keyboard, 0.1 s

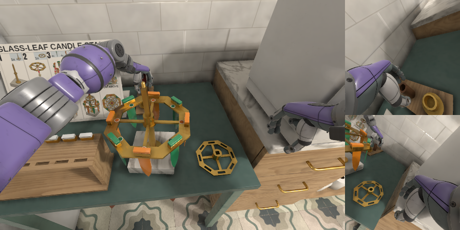R 268 313 229, -1 100 0, -10 0 99, 41, tips 15 19 124, 24 75 125, 6 75 125, -10 40 66. L -128 409 578, 0 100 0, -56 0 -83, 46, tips 15 -17 125, 24 -78 125, 6 -77 125, -10 -40 66. Base. Camera 1217, 0 71 70, 100 0 0

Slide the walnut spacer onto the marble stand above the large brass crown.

L> f1 x1
